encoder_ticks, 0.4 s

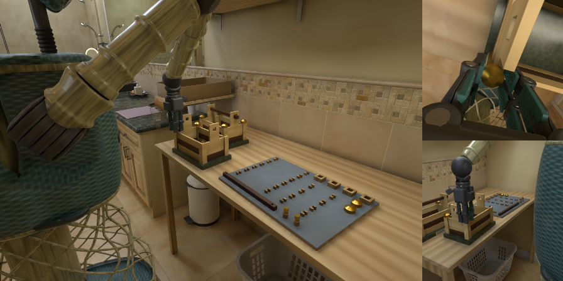R joints 129 -4 66 115 -59 -54 79, 443 247 137, 0 0 -100, 35 -94 0, 29. Torso joints 574. Base. Camera 283 -859 491, 27 89 -36, 95 -30 -3
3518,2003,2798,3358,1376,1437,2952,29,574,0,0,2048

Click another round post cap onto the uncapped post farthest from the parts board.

3515,2005,2798,3358,1377,1439,2949,52,574,0,0,2048
